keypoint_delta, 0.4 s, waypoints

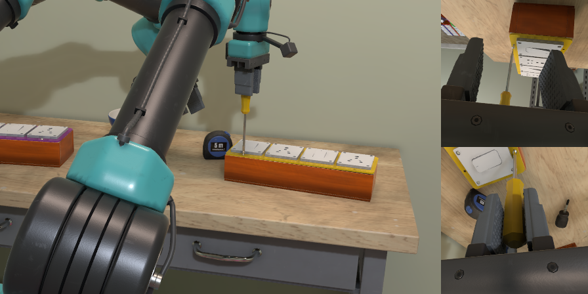R 67 292 1317, 0 100 0, -49 0 -87, 20. L -61 359 1385, 43 85 -31, 53 4 85, 57. Camera 506, 1 31 95, 100 -3 0

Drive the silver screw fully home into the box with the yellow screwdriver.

R498504498500500469500500531 L500499500500501501501501500
